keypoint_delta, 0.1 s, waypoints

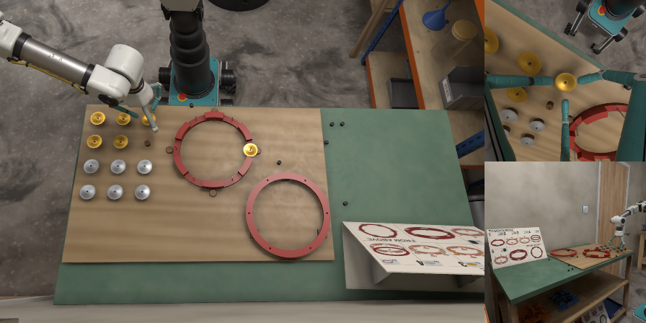R -245 991 486, 0 100 0, 100 0 1, 50, tips 0 -31 170, 27 16 171, -27 16 171. Base. Camera 1020, 5 94 33, 100 -6 0

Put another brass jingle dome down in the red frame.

R500517501505500499496500499t500500500i500500500m500500500
